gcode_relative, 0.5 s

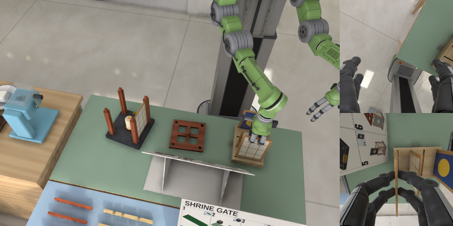R 579 -22 996, 0 0 -100, -99 12 0, 0, tips 18 -6 146, 18 8 146, -18 8 146, -18 -7 146. L 427 290 1010, 0 0 -100, 32 -95 0, 126, tips 18 74 147, 18 -74 147, -18 -74 147, -18 74 147. Base. Camera 1245 -310 2031, -59 -5 -80, -9 100 0

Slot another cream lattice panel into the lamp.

T1 G91 G1 X-2.0 Y-16.2 Z6.6
